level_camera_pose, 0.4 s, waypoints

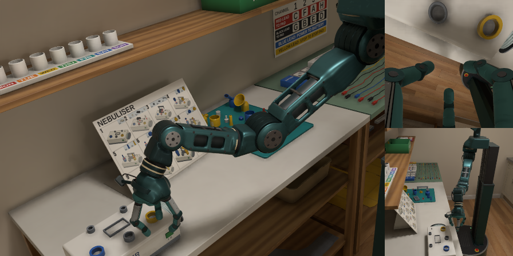R -175 690 804, 0 100 0, 82 0 58, 54, tips 0 -35 153, 31 18 153, -31 18 152. Base. Camera 827, -6 47 88, 99 13 0
R456672451500600500582500558054t500500500i500500500m500500500 B500500500

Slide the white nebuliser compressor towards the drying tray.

Rm499500501 B507500492
